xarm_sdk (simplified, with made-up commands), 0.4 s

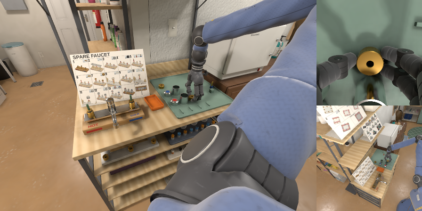R 334 -811 26, 0 0 -100, -83 56 0, 36, tips 0 -31 177, 15 27 178, -15 28 178. Base. Head -56 37. Camera 99 -81 521, 44 -66 -61, -83 -56 0
arm.set_servo_cartesian([333.9, -810.6, 26.3, -180.0, 0.1, -124.1])
arm.set_gripper_position(200)
arm.move_thumb(0.0, -30.8, 176.6)
arm.move_index(15.2, 27.2, 178.0)
arm.move_middle(-15.2, 27.9, 178.1)
base.move(0.0, 0.0, 0.0)
head.move(-56.1, 37.3)

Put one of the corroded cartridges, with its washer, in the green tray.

arm.set_servo_cartesian([333.5, -810.2, 47.1, -179.9, 0.1, -124.1])
arm.set_gripper_position(258)
arm.move_thumb(0.0, -34.4, 176.6)
arm.move_index(15.2, 33.6, 178.0)
arm.move_middle(-15.2, 33.5, 178.2)
